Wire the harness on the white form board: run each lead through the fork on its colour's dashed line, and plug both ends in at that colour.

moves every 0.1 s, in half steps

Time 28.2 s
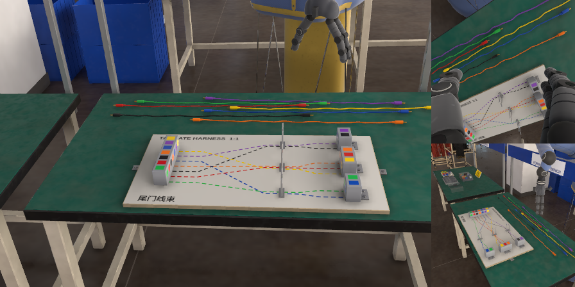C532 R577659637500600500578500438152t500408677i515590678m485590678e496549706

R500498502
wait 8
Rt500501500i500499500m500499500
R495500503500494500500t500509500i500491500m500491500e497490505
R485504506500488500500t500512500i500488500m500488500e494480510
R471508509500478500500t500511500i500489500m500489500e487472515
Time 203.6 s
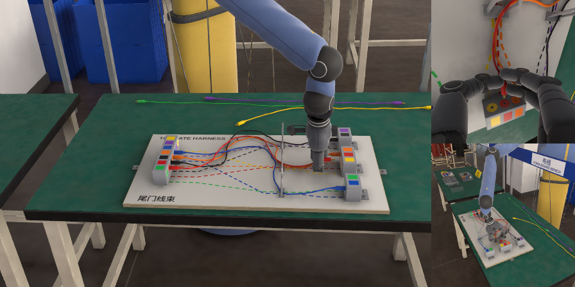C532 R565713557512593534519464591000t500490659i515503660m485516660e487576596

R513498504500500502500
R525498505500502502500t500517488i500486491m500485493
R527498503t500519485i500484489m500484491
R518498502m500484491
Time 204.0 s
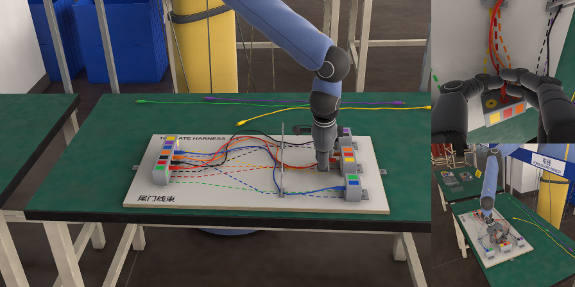C532 R569713557511593535521464591000t500490659i515503660m485515660e492577597

R516496502t500520485i500484489m500484491
R523492503500500500500
R523492505
hold
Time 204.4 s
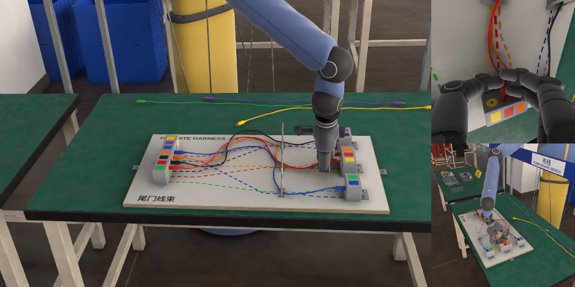C532 R569713557510593535522464591000t500490660i515503660m485515659e495578598

R521494503
hold
hold
R507492505
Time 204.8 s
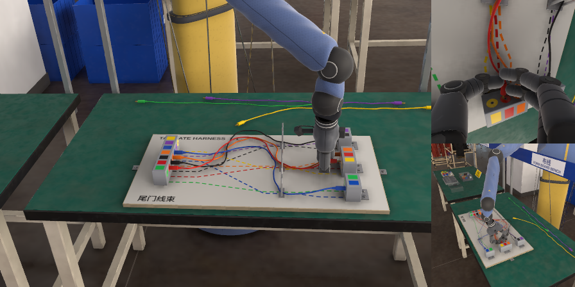C532 R570713557510593535522464591000t500490660i515502661m485515659e496578598

R493492507
R489496507499502494500
R491496507497504488500t500519485i500485489m500485492
R496494502t500516488i500488491m500488494
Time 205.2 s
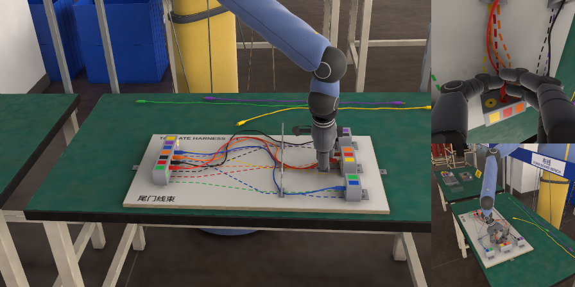C532 R569713557515593533521464591000t500490660i515503661m485515659e486578596

R504494501500502496500t500513491i500491494m500490496
R519496504t500511493i500492495m500492497
R521496504t500510493
R519494504t500513491i500491494m500491496
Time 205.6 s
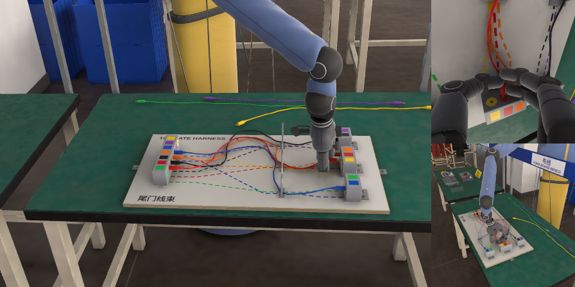C532 R570713557516593533521464591000t500490660i515503661m485515660e486578596

R517492504500498498500t500515489i500489492m500489494
Rt500517488i500488491m500487493
Rt500518486i500486490m500486492
R512492502t500521484i500484488m500484491
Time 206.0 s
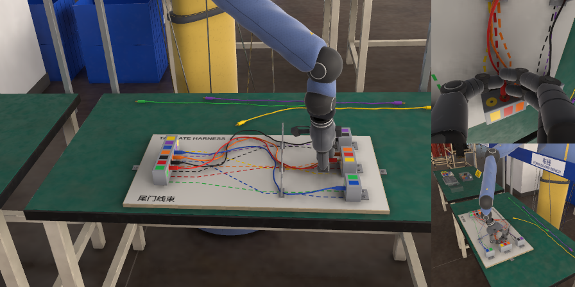C532 R570713557516593533521464591000t500490660i515502661m485515660e487578596

R501494504
R489494505500500500500
R490496503501496512500
R500500504505492522500t500518486i500487490m500486493e626500527
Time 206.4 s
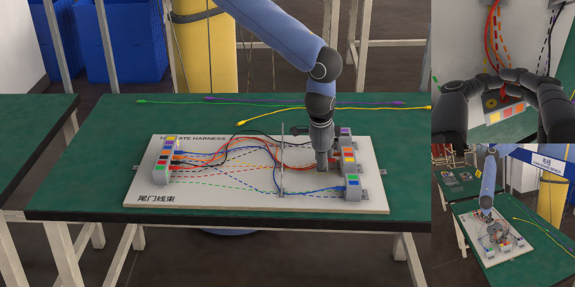C532 R569713557513593534520464591000t500491660i515502661m485514659e489578597

R517496504504492520500t500515489i500489493m500489495
R516490498499496510500i500489492e586500524
R516490500t500517487i500487491m500487493e552500516
R520492501t500519485i500486490m500485492
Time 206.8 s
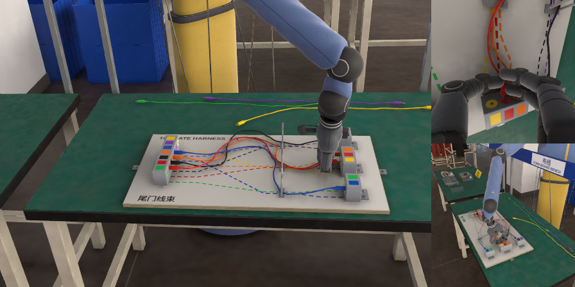C532 R570713557504593536521464591000t500490660i515502661m485515660e503576600

R527492503t500521484i500484489m500483491
hold
hold
Rt500521483
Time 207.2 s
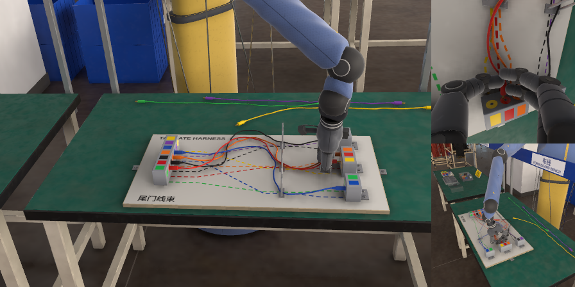C532 R570714557503593536521464591000t500491661i515502661m485515660e506577601

hold
R522488501
R512488502
R505490505m500483490
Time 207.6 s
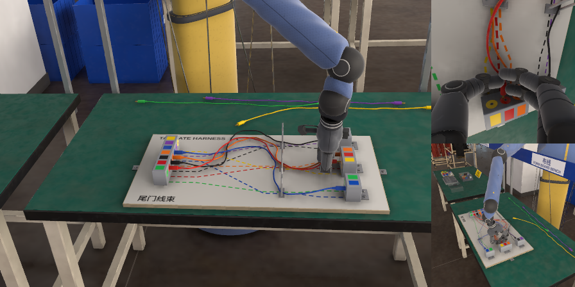C532 R570714557504593536521464591000t500491661i515502661m485515661e505576600

R495492507
R491492505
R493492505
Rt500519485i500487490m500485492
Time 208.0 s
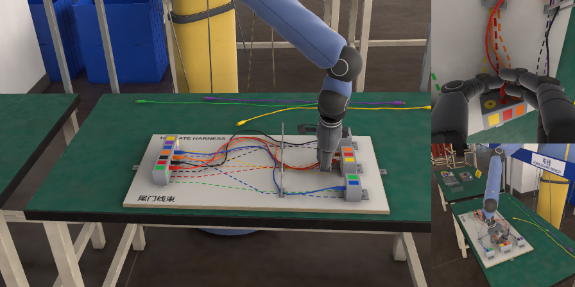C532 R569713557504593536521464591000t500491661i515502661m485514660e501575598

Rt500516488i500490492m500488494
Rt500512491i500492494m500491495
Rt500511492i500493495m500492496
hold
